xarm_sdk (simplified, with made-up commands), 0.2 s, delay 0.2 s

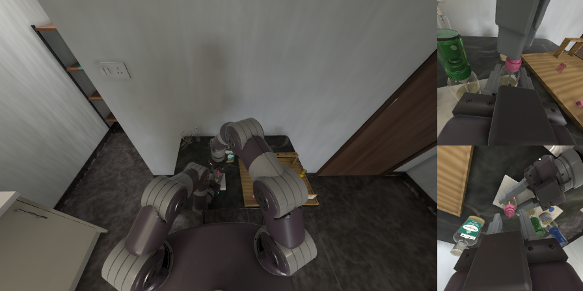R 468 -50 164, 1 0 -100, -56 83 0, 40. L 470 -52 93, 85 -50 -18, -51 -86 0, 39. Base. Head -6 49. Camera 21 -8 888, 66 -7 -75, -10 -100 0
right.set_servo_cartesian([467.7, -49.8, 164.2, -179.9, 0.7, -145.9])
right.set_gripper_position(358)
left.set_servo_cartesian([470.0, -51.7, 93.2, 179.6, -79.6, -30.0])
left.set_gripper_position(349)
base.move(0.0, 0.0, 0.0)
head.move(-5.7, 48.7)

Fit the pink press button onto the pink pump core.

right.set_servo_cartesian([441.8, -95.4, 173.6, -179.6, 0.4, -113.3])
right.set_gripper_position(322)
left.set_servo_cartesian([470.0, -51.7, 93.2, 179.9, -79.5, -30.3])
left.set_gripper_position(258)
